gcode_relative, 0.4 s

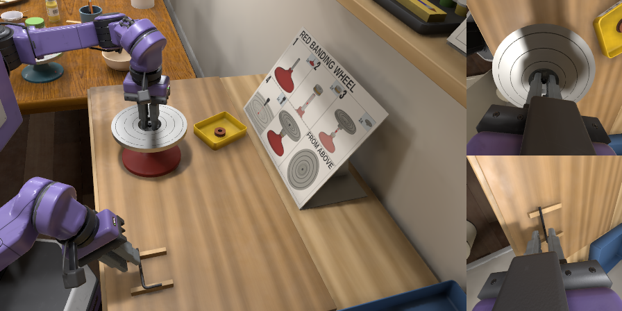R 513 -253 886, 47 18 -87, 81 30 50, 17. L 487 91 945, 0 0 -100, 100 -2 0, 13. Camera 677 -678 1551, 2 75 -67, 100 5 8

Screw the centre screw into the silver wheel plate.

T1 G91 G1 X0.0 Y-0.1 Z0.0
T2 G91 G1 X-0.3 Y-0.4 Z0.6 A0.1 B0.0 C44.8 S13.5
